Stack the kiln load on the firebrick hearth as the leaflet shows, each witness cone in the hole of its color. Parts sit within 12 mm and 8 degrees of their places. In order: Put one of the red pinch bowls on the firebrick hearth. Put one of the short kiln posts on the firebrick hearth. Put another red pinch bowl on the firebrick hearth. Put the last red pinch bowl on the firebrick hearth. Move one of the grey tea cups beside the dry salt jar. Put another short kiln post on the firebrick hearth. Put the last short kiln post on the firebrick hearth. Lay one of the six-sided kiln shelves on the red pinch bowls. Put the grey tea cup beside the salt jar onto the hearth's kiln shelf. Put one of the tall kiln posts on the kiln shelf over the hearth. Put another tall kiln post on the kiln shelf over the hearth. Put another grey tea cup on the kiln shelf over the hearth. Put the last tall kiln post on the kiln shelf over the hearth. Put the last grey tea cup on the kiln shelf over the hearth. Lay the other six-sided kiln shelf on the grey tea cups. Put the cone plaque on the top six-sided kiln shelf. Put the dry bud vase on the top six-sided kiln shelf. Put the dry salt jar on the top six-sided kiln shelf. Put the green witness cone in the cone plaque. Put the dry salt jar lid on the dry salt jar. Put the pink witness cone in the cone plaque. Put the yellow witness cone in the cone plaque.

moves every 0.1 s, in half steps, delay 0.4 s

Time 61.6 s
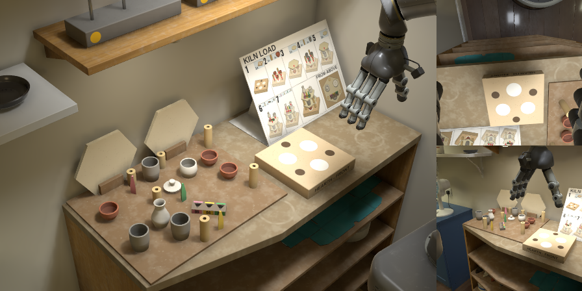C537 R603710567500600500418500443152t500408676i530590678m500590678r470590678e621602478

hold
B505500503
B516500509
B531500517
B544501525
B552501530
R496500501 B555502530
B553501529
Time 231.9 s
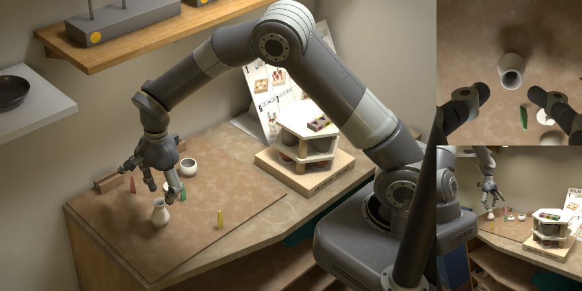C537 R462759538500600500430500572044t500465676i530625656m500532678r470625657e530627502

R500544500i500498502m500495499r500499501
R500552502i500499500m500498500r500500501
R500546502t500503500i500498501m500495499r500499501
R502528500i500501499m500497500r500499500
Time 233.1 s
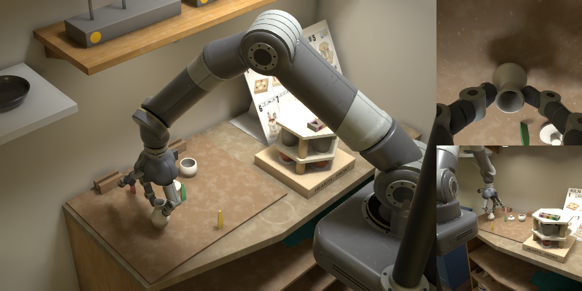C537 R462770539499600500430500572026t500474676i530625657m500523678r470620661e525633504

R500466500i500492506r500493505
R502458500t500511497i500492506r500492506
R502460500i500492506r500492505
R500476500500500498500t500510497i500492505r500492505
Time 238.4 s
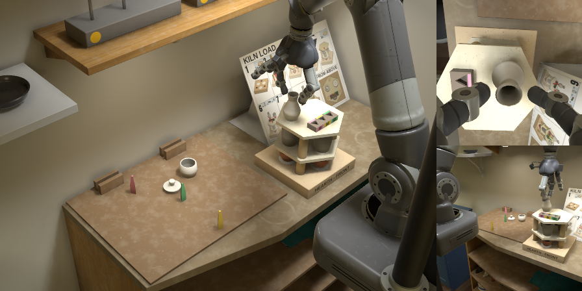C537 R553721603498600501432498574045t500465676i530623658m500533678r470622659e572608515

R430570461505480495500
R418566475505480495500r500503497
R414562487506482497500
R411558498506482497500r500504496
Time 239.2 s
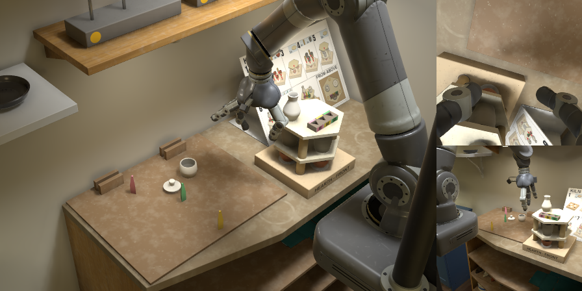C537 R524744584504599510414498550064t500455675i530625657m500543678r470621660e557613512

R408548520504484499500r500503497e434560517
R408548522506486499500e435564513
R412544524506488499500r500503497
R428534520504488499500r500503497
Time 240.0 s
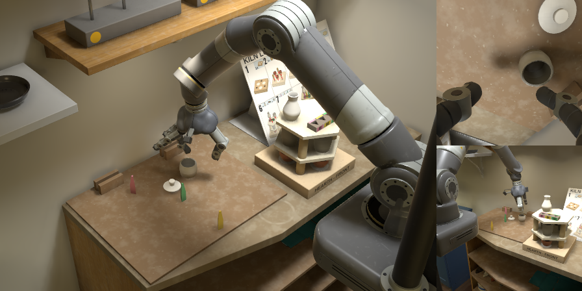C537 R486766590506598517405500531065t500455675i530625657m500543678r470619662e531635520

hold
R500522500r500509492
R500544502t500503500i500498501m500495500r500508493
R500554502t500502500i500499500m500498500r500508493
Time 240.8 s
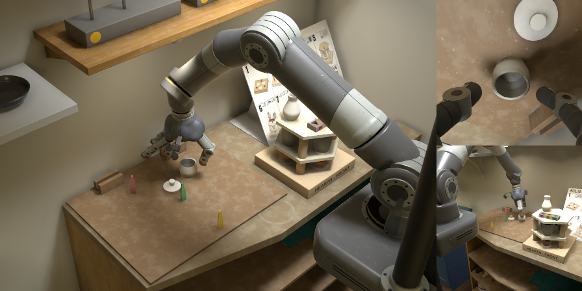C537 R478775592505598518404500527062t500456675i530623658m500541678r470619662e525645524

Rt500505500m500495500
Rt500505500
Rt500502500m500497500
Rt500504499i500497503m500492498r500502498
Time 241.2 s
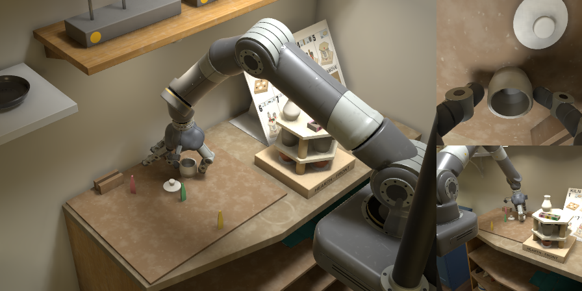C537 R478780592505598518404500527056t500459676i530625657m500538678r470619662e524647524

R500498500t500507499i500492507m500486497r500498502
R500482500t500508498i500491508r500495504
R500466500t500509498i500491507m500487497r500494504
R500458500t500510498i500491506m500487497r500494504
R502462500i500492505r500494504
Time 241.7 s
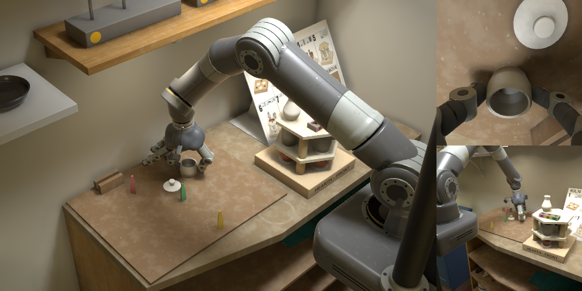C537 R478780592505598518404500527049t500462676i530623658m500535678r470618663e524647524

R500476502i500492505r500492505
R500492500500500498500i500492505
Ri500492505r500494503
Ri500494503r500496502
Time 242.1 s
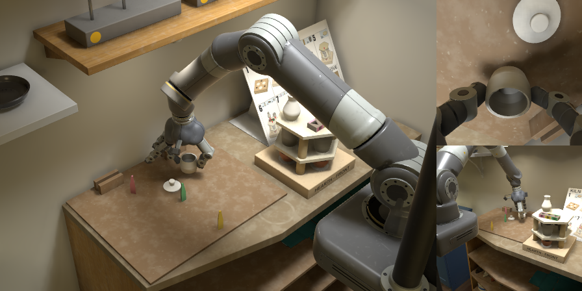C537 R478775592504598518404499527048t500463676i530613667m500534678r470611668e526644523

R502496500i500496502r500496502
R502476500i500497501r500495502
R504452497i500497501
R518432483i500497501r500496502
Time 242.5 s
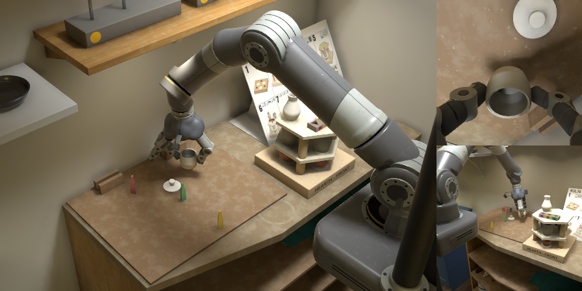C537 R478772592505598518404500527047t500463676i530603673m500534678r470603673e527642522

R538424467500502500500i500497501r500497501
R556430450500504500500
R566444439
R572450436500504498500
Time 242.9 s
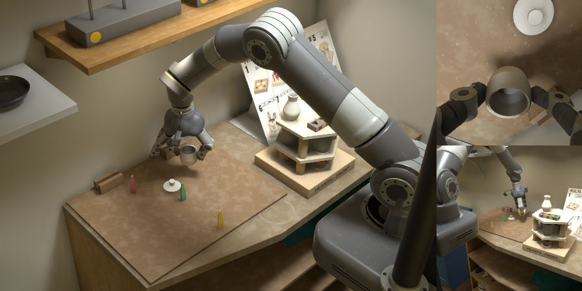C537 R479766592505598518404500527047t500463676i530598675m500534678r470597675e529639521

R574452436498506498500
R572452436
R572452438498504498500
R575450440500504498500
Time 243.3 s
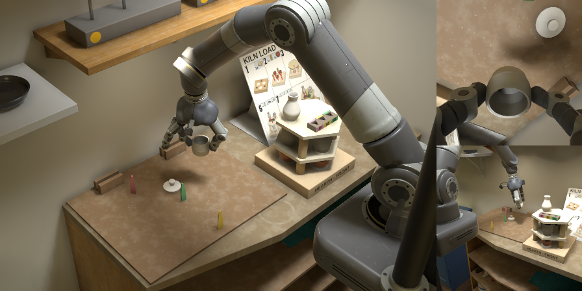C537 R492750580505598519404499529047t500463676i530595676m500534678r470594676e543620509

R577450441500506498500
R582448451498506498500
R586446466498506498500
R589446486498506498500
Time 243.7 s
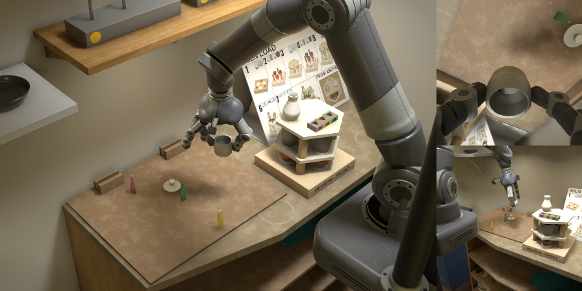C537 R506741568505598518405499531047t500463676i530595676m500534678r470594676e555610501

R592448506497506496500
R587452531499506496500
R582458554500506498500
R572466571498506498500
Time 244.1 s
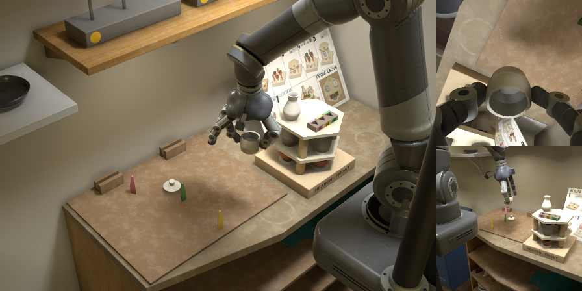C537 R526728558505598518407498535047t500463676i530595676m500534678r470594676e582600490

R562472585500506498500
R553478592500506498500
R549480594
R545482597502504498500
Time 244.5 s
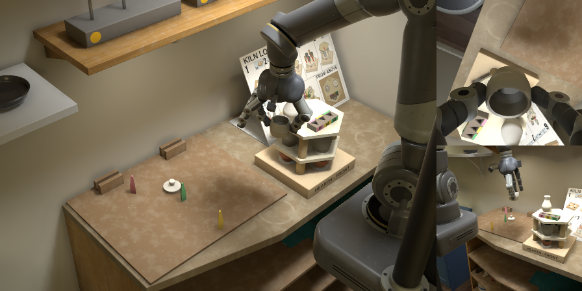C537 R542719564506598517408499539047t500463676i530595676m500534678r470594676e592599487

R543484597502504500500
R543484597502504500500e448516551
R545486597502504500500
R541500593502504500500
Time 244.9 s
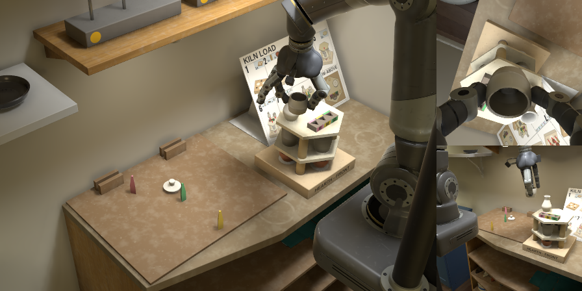C537 R555714583507598516409500542047t500463676i530595676m500534678r470594676e587600492

R540522587
R528558561500502500500
R516586532
R503592510
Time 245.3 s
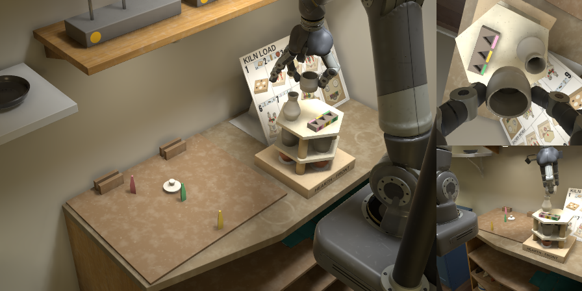C537 R565710607508598516411500545047t500463676i530595676m500534678r470594676e573605508

R500584498
R499562496
R498540498t500507499m500490498
R497518496t500502500m500497500
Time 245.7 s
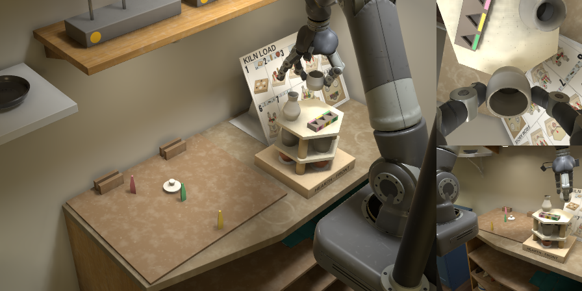C537 R571722619508599515411500546047t500463676i530595676m500534678r470594676e568611519

Rt500499500m500501500
R500498498t500498500m500502500
Rt500497500m500503500
R500500500t500496500m500504500
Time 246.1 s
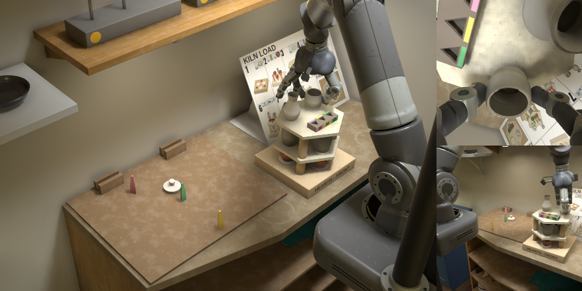C537 R571736619508598515411500546048t500463676i530595676m500534678r470594676e565615525

Rt500493500i500514493m500507500r500514493
Rt500495500i500520489r500517491
Rt500496500i500520488r500517490
R500496500i500515489r500516489
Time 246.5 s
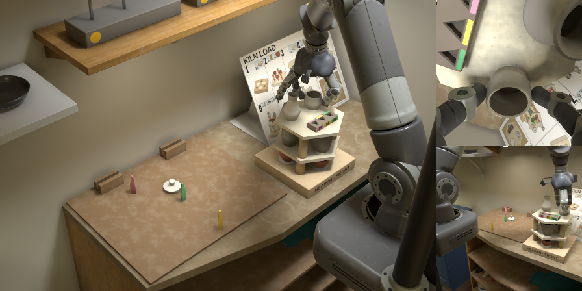C537 R571736619508598516411500546053t500460676i530595676m500537678r470594676e566615525

R500476500i500511491r500513490
R500450500r500510492
R500422498
R497406494500502500500t500504500i500502498m500496500
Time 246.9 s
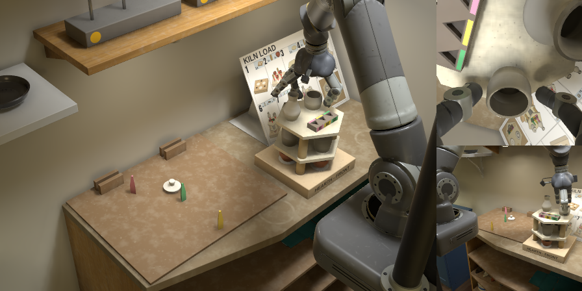C537 R571736618508598516411500546064t500455676i530615665m500543678r470612667e566614524

R485408476500512502500t500512500m500488500
R469426452498522502500t500512500i500501499m500488500
R456458427496528503500t500512500m500488500
R446490412497534504500t500508500m500494500
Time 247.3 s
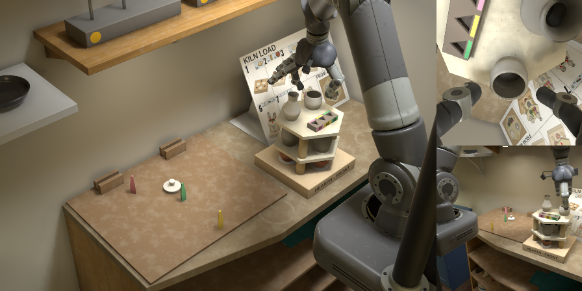C537 R570723618508598516411499546065t500455676i530623658m500543678r470624658e570610518

R443508409497538504500t500504499i500499501m500495499r500499501e509484446
R444518411497538504500t500503500i500501500m500497500r500501499
R436526418497536504500m500498500r500501500
R432532426497536504500t500505499i500497503m500494498r500497502
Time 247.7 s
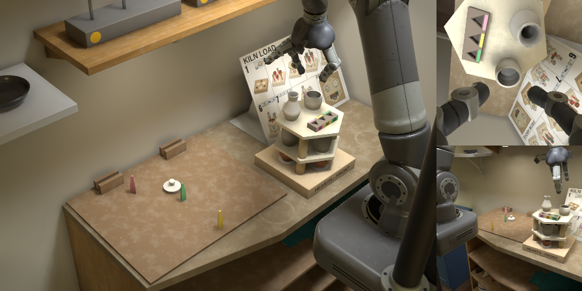C537 R565710609508599515419498558042t500465676i530624657m500531678r470624657e573605508

R425540435495536505500t500501500i500499500m500499500r500499500
R418546444497534504500t500503499i500498502m500495499r500499501
R415550455497532504500t500502500i500502498m500500501r500505496
R416554461497532504500i500501500m500498500r500505496
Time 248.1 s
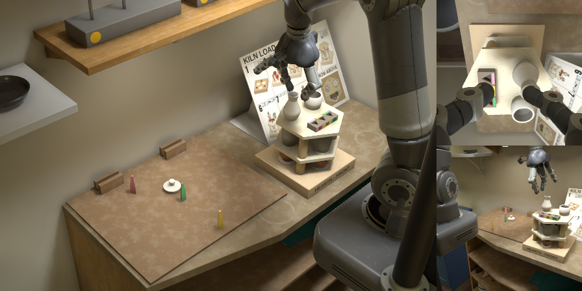C537 R550714587508599511441496581032t500471676i530625657m500526678r470625656e575602496

R415556465497532506500t500501501i500500499m500501501r500503497
R413558469499530506500t500501500i500500499m500496499r500501499
R414558475499530506500t500500501i500502498m500501501r500501499
R412558477499528506500r500501499e428538502
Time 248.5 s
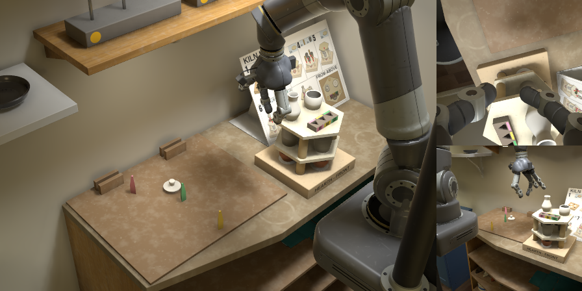C537 R534723576507599507461497592026t500473675i530624657m500522677r470621660e568604496

R415560481499528506500
R415560483499526506500
R413560485499526506500m500501500
R414562487499526504500
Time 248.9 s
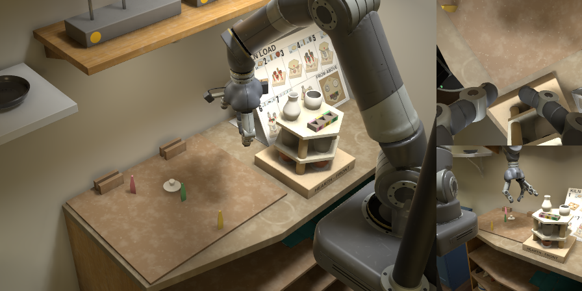C537 R513738569505600503488498599025t500474676i530625657m500522678r470624657e549612498

R414562489501526504500
R418558493501524506500
R432548493501518506500
R451536496501514504500
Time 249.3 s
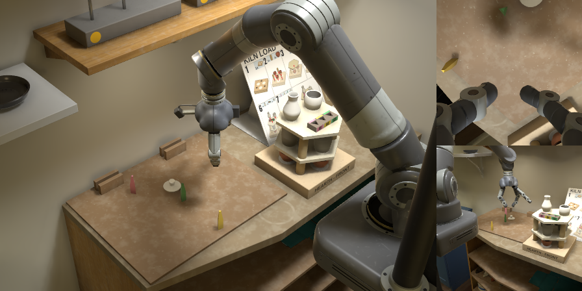C537 R494751565503600501509499600026t500474676i530625656m500524678r470625657e533624499

R474518499501508504500
hold
hold
hold
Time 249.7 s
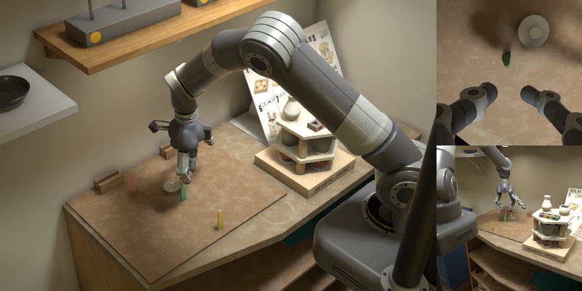C537 R478763562501600500525499597027t500474676i530625656m500524678r470625657e523635499

R500518500
R500538502
R500548502
R498548500
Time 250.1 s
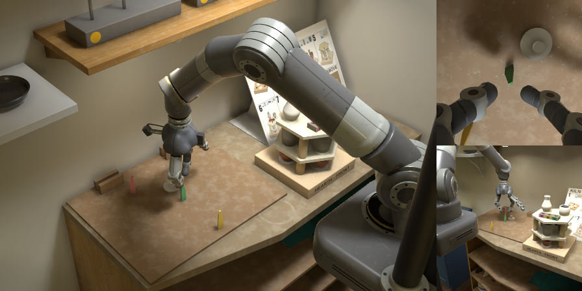C537 R476765562500600500527500596027t500474676i530625656m500524678r470625657e522635500

R500544500
R500538500t500505500m500495500
R500522500t500506500m500494500
R500508500t500506500m500494500
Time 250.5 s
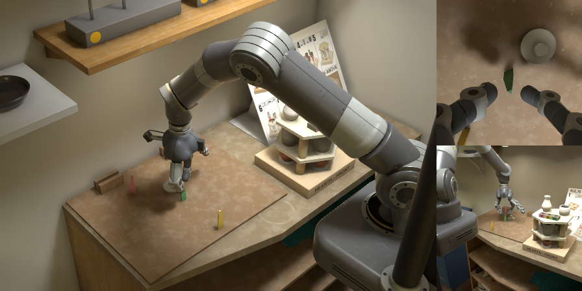C537 R476772563500600500527500596027t500474676i530625656m500524678r470625657e520639501

Rt500506500m500494500
R500500500t500503499i500499501m500497499
Rt500506498i500496504m500492497r500496503
Rt500508497i500493506m500488495r500493506
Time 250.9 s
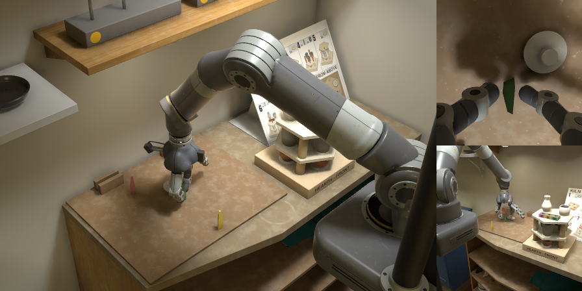C537 R475780563500600500527500596018t500478676i530625656m500520678r470625657e517643503

Rt500509497i500493506m500487495r500493506
R500498500i500492506r500492506
R500488500i500492506r500492506
R502476500i500492506r500492506
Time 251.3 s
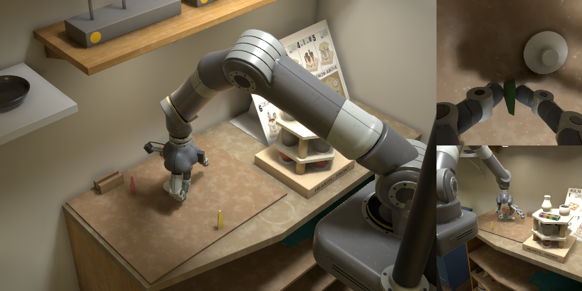C537 R475780563500600500527500596011t500482676i530623658m500516678r470622659e517643503

R502472500i500492505r500492505
R502476500i500492505r500492505
R500486500i500492505r500492505
R500494500i500492505r500492505
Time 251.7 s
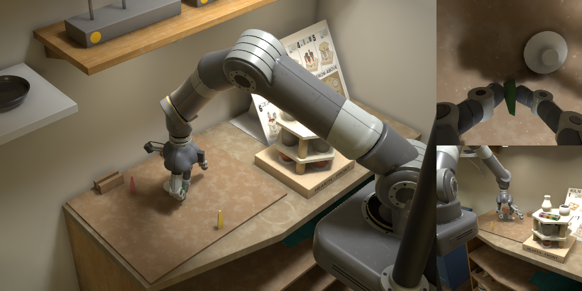C537 R475778562500600500527500596009t500483676i530613666m500515678r470613666e518642503

hold
hold
R500476500
R504448499
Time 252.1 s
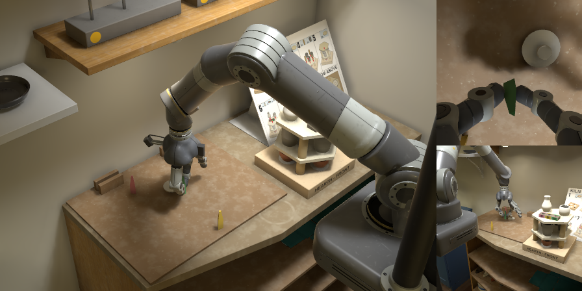C537 R475774562500600500527500596009t500483676i530604672m500515678r470603672e520640502

R524426497500506500500
R548418494500512500500
R567422489500516498500
R583432487500520498500e554440468
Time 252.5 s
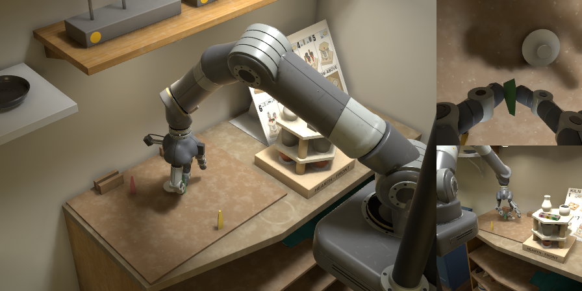C537 R475770562500600500527500596009t500483676i530599675m500515678r470599675e522636501

R589438486498522498500e560442468
R591440486498524498500
R593440487500524498500
R593440489500524498500
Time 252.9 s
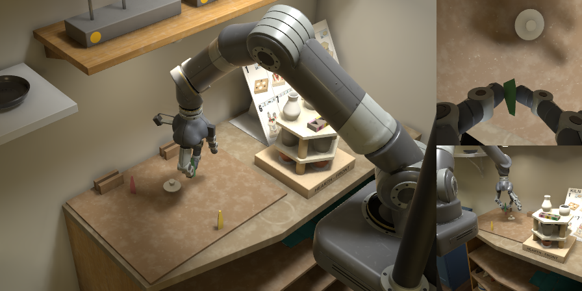C537 R487753561500600501536499593009t500483676i530599675m500515678r470599675e533623494

R594444495500524498500
R597448503499526496500
R599454513499526496500
R600458523500528498500
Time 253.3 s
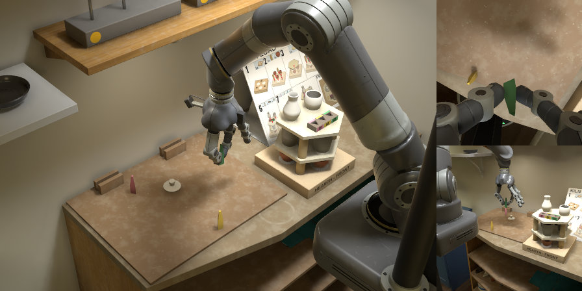C537 R504741558499600501550500586009t500483676i530599675m500515678r470599675e545613490

R600466535500528498500
R597474545500528498500
R592486556499528496500
R589492565499528496500
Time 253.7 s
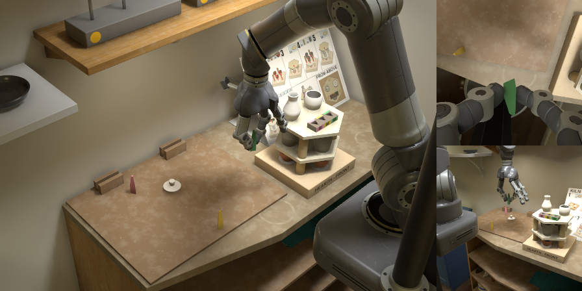C537 R525730559500600501566499575009t500483676i530599675m500515678r470599675e564604487

R584500571502528498500
R579506576502526498500
R577510578500524498500e441528556
R573510581502524500500e448532565
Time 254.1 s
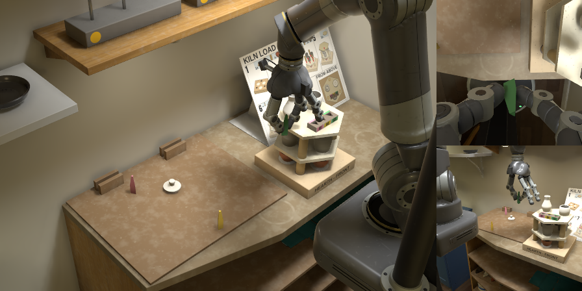C537 R549724570501600501582499557009t500483676i530599675m500515678r470599675e573602491

R573510579502524500500e463532570
R572512573502524498500e475534570
R554520555502518498500e484530559
R531526532502510500500e489522540
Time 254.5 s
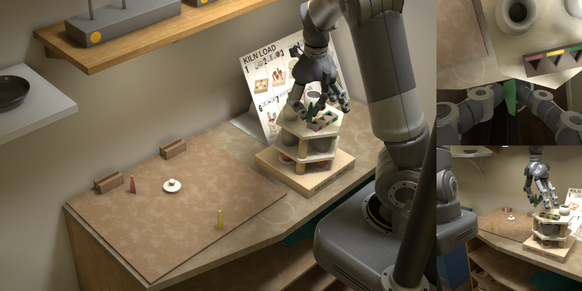C537 R564725585501600500591499542009t500483676i530599675m500515678r470599675e564606499

R512518513
hold
R500498500502500500500
hold
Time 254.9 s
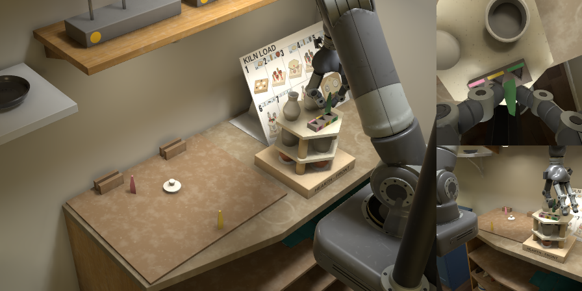C537 R579728600502600500596498526009t500483676i530599675m500515678r470599675e558613515

R500500500
hold
R498504500500502500500
R498512500498504498500
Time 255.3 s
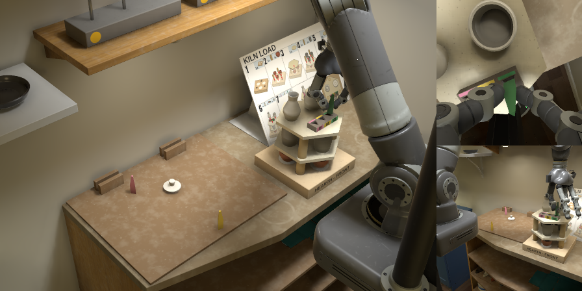C537 R580731602502600501597498525009t500483676i530599675m500515678r470599675e557615517

R498518500
R498518500
R500514498
hold
R500502500
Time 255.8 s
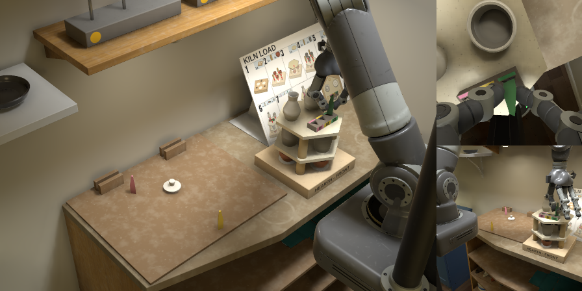C537 R580732602503600500597497523009t500483676i530599675m500515678r470599675e556616519

hold
hold
R500500500t500504499m500494498
R500498500t500501500m500499500
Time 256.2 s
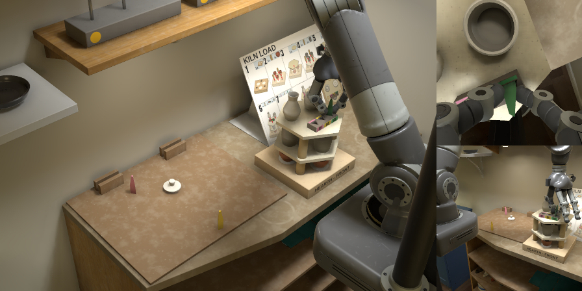C537 R580735602503600500597497523009t500483676i530599675m500515678r470599675e555617519

Rt500498500m500501500
Rt500497500m500503500
Rt500496500m500503500
Rt500493500i500507496m500506500r500507496
Ri500514491r500514491
Ri500514491r500515491
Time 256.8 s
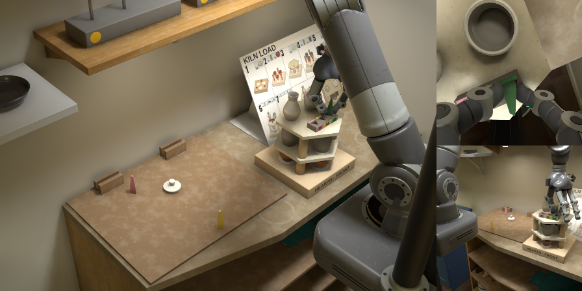C537 R580735602503600500597497523013t500481676i530599675m500517678r470599675e555617519

R500496500i500514490m500502500r500515490
R500476500i500513490r500513490
R500452500i500510492r500507494
R500426500i500506495r500505496
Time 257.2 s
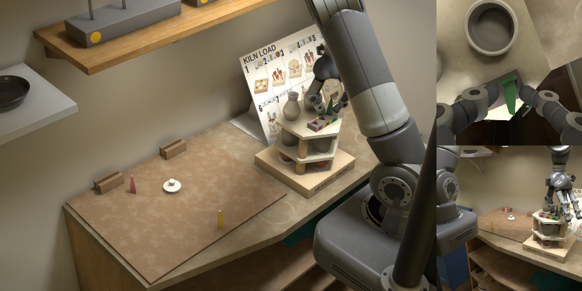C537 R580735602503600500597497523025t500475676i530610668m500523678r470611668e555617519

R497410496t500498500m500502500r500504496
R477416481500496500500i500501499
R456436459500494500500r500502498
R438474444500492502500
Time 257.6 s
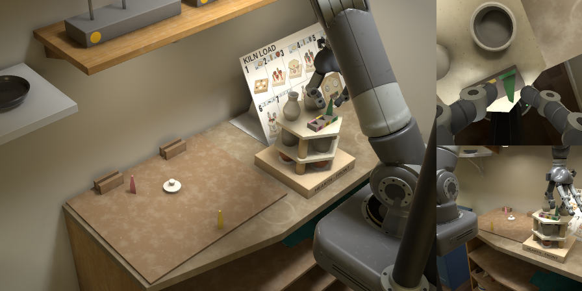C537 R580725602503600500597497523026t500474676i530623658m500524678r470621660e558613515

R429512435500490502500
R424534433502490502500
R424540433502490502500
R424540431502490502500e511490462
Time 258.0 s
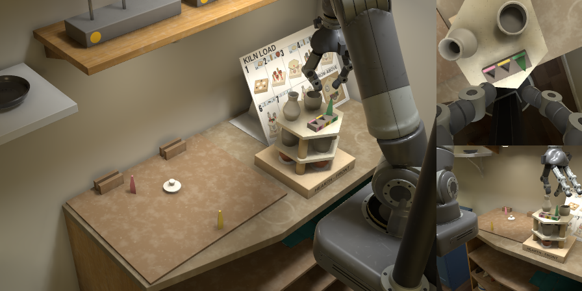C537 R574711596502600502597497526030t500472676i530624657m500525678r470625657e563608505

R427540435503490504500
R423540440503490504500
R422542444503490504500
R419546450503488504500
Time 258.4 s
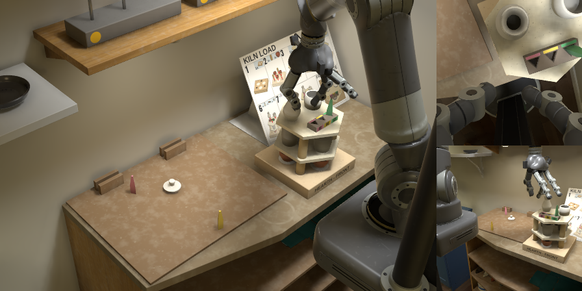C537 R555719580501600504594498534030t500472676i530624657m500526678r470625657e569603491

R416548459503488504500
R411548472503488504500
R411550480504488503500
R410550490504488503500
